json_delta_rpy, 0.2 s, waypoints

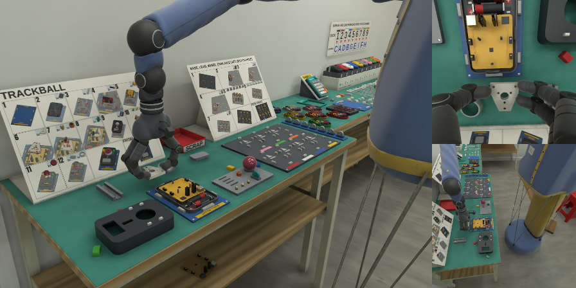R 693 23 36, 0 0 -100, 40 92 0, 45, tips 0 -34 159, 15 33 160, -15 33 160. Camera 165 733 483, 40 -83 -38, -90 -44 3

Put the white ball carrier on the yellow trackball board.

{"arm": {"position": {"x": -51.3, "y": 1.9, "z": 9.1}, "rotation": {"roll": -0.2, "pitch": 0.3, "yaw": -1.2}, "grip": 0.20, "thumb": {"thumb_x": 0.0, "thumb_y": 6.4, "thumb_z": -2.3}, "index": {"index_x": 0.0, "index_y": -4.9, "index_z": -1.3}, "middle": {"middle_x": 0.0, "middle_y": -5.9, "middle_z": -1.5}}}
